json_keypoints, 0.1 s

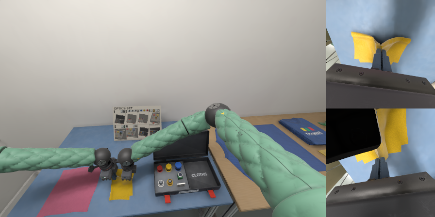R 534 222 70, 0 7 -100, 100 2 0, 2. L 531 315 70, 0 -10 -99, 100 2 0, 2. Base. Camera 153 9 837, 83 2 -55, 2 -100 0
{"right": {"points": [533.9, 213.0, 189.8, 522.8, 221.4, 70.1, 544.7, 221.8, 70.1]}, "left": {"points": [531.2, 327.3, 189.4, 542.1, 315.3, 70.0, 520.1, 314.7, 70.1]}, "base": [0.0, 0.0, 0.000]}

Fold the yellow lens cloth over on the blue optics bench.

{"right": {"points": [534.0, 213.0, 189.3, 508.9, 221.1, 69.6, 558.8, 222.0, 69.7]}, "left": {"points": [531.4, 327.3, 189.4, 543.8, 315.3, 70.0, 518.6, 314.7, 70.1]}}
